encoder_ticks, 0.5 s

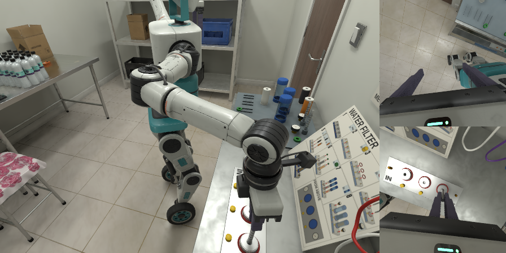R joints 77 122 -84 73 -79 82 -35, 113 -760 155, 9 -3 -100, -24 -97 0, 10. L joints 22 126 21 127 -35 99 -138, 223 298 377, 0 0 -100, 0 -100 0, 128. Torso joints 385. Base. Camera -80 -976 633, 15 79 -59, 98 -20 -3
2923,3438,1091,2880,1152,2984,1648,10,2294,3485,2292,3498,1652,3173,479,128,385,0,0,2048

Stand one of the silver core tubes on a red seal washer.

2930,3436,1058,2882,1156,2956,1647,28,2294,3486,2293,3496,1654,3174,478,128,384,0,0,2048
